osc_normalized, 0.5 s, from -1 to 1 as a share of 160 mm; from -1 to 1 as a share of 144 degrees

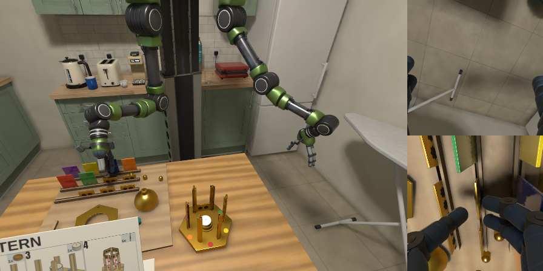R 376 -510 936, 14 -3 -99, -96 25 -14, 16, tips 0 -17 146, 12 16 147, -12 16 147. L 568 399 839, 0 0 -100, -100 0 0, 126, tips 0 75 145, 12 -74 147, -12 -74 147. Base. Camera 1056 -428 1484, -75 38 -54, 45 89 1

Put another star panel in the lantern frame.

[0.018, -0.007, -0.185, 0.021, 0.089, 0.001, 0.89, 0.000, 0.029, 0.000, 0.000, -0.026, 0.001, 0.000, -0.035, 0.000, 0.002, -0.002, 0.000, 0.000, 0.000, 0.000, -1.00, 0.000, 0.000, 0.000, 0.000, 0.000, 0.000, 0.000, 0.000, 0.000, 0.000, 0.000, 0.000]
